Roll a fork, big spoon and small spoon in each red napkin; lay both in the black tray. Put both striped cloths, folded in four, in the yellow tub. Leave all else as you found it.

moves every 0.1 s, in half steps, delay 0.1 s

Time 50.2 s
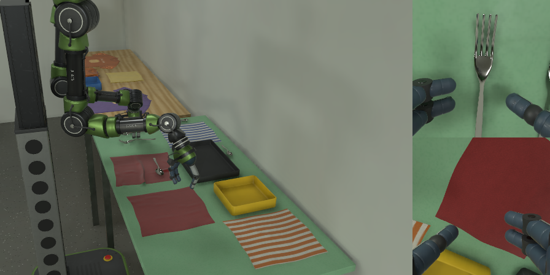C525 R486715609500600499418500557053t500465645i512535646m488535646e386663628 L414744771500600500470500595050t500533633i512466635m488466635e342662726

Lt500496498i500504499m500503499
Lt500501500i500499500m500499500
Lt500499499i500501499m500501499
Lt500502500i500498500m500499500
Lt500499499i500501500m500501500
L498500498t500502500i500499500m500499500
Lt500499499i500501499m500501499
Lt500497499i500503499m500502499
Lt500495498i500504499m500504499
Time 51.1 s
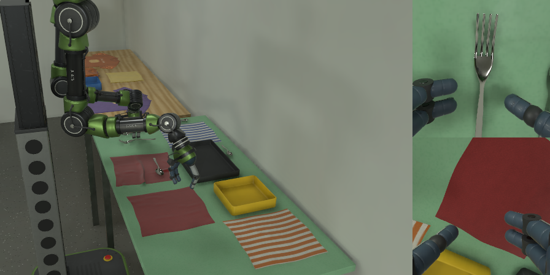C525 R486715609500600499418500557053t500465645i512535646m488535646e386663628 L414744771500600500470500595047t500532630i512468633m488468634e342662726

Lt500499499i500501497m500501497
Lt500499499i500498499m500499499
Lt500495499i500501498m500501498
Lt500499500i500503499m500504499
L498500500i500502499m500502499
Li500502500m500502500
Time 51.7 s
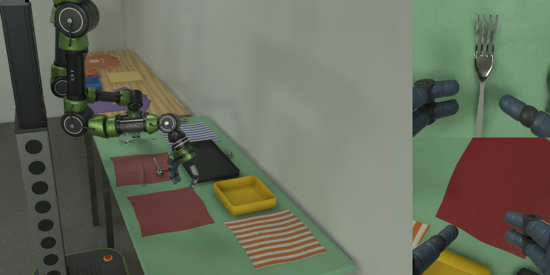C525 R486715609500600499418500557053t500465645i512535646m488535646e386663628 L414744771500600500470500595039t500526629i512471631m488471631e342662726

Lt500498501i500504500m500504500
Lt500499500i500501500m500501500
L498500500t500496499i500502499m500503499
Lt500499500i500501500m500501500
Lt500498499i500502499m500502499
L498502500t500497501i500504501m500504501
Lt500499500i500501500m500501500
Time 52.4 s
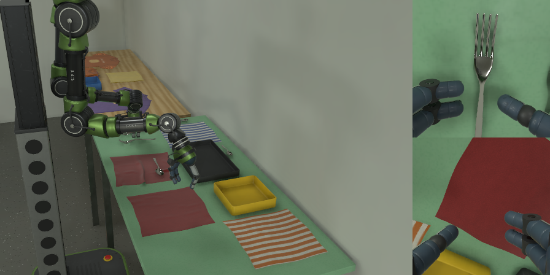C525 R486715609500600499418500557053t500465645i512535646m488535646e386663628 L414744771500600500470500595032t500525629i512475630m488475630e342662726

Lt500497499i500502500m500502499
Lt500499500i500501500m500501500
Lt500498500i500502500m500502500
Lt500500501m500501501
Lt500498500m500501500
Lt500498500i500503500m500503500
Lt500499500i500501500m500501500
Lt500497499i500502500m500503499
Lt500499500i500500501m500501500
Lt500498499i500502499m500502499
Lt500500501i500501500m500500501
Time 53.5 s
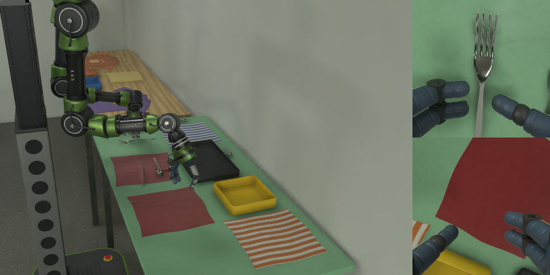C525 R486715609500600499418500557053t500465645i512535646m488535646e386663628 L414745771500600500470500595020t500519628i512481630m488481630e342662726

Lt500501501
hold
hold
hold
L500500498
hold
hold
L498500500
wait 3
L510502505500498502500
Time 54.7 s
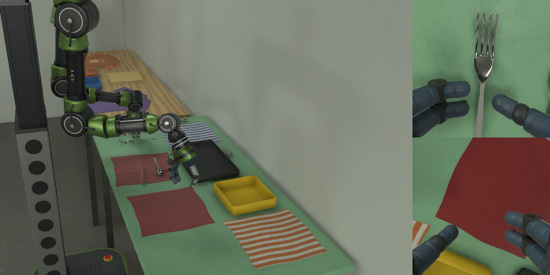C525 R486715609500600499418500557053t500465645i512535646m488535646e386663628 L415745771500600500470500595022t500520629i512481630m488481631e343662726

L525508510502496502500
L535516515502494502500
L537524515
L529530511500496500500
L519532508
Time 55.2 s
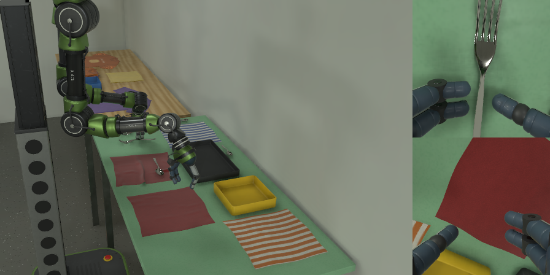C525 R486715609500600499418500557053t500465645i512535646m488535646e386663628 L420747773499600501468499595022t500520629i512481630m488481631e348663728

L508524503
hold
L498504500
hold
hold
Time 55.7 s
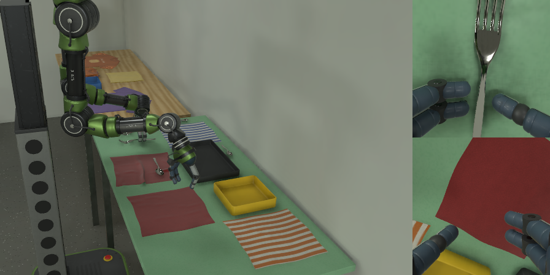C525 R486715609500600500418500557053t500465645i512535646m488535646e386663628 L422751774499600500467499594022t500520629i512481630m488481631e353663730

hold
L500502500
L500504500
L498506500
L498508500
L498508500500498498500
L500508500
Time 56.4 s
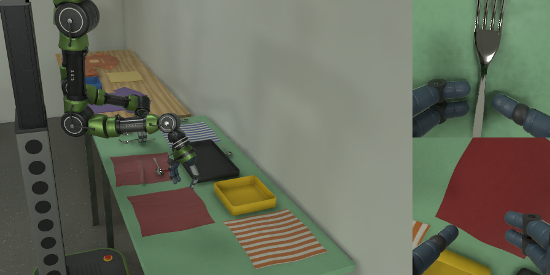C525 R486715609500600499418500557053t500465645i512535646m488535646e386663628 L422752774499600500467499594022t500520629i512481630m488481631e353663730

L500508500
L500508500
L498498500
hold
hold
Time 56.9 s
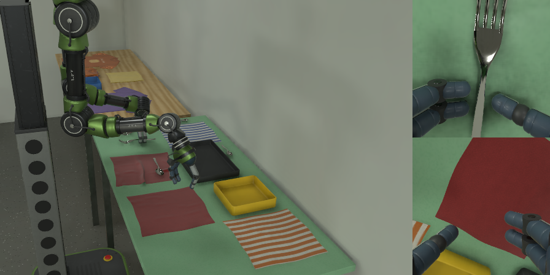C525 R486715609500600500418500557053t500465645i512535646m488535646e386663628 L422753774500600500466500594021t500519629i512481630m488481631e354663730

hold
hold
hold
Lt500496500i500504500m500505499
L498500498t500495500
Lt500495500i500505500m500505500
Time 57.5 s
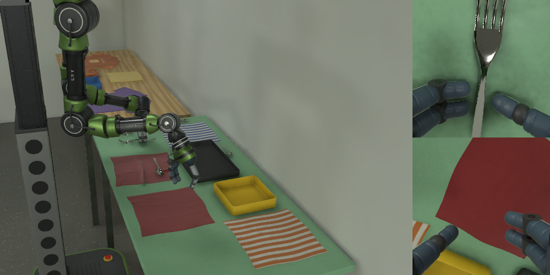C525 R486715609500600499418500557053t500465645i512535646m488535646e386663628 L422753774500600500466500594020t500519629i512482630m488482631e353663730

Lt500495500i500505500m500505500
Lt500495500i500505500m500505500
Lt500495500i500505500m500505500
Lt500495500i500505500m500505500
Lt500501500i500502500m500499500
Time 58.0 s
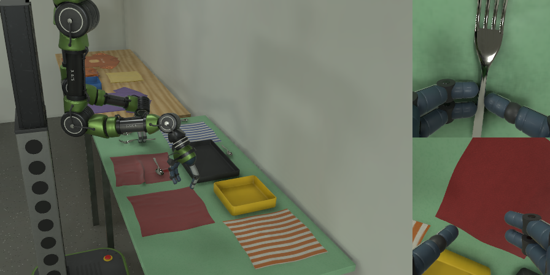C525 R486715609500600499418500557053t500465645i512535646m488535646e386663628 L422753774500600500466500594005t500511630i512489630m488489631e353663730

Lt500498498i500501499m500502498
L498502500t500496497i500502498m500503498
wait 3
Lt500497499
hold
hold
L498496500
L498492500
L498486500
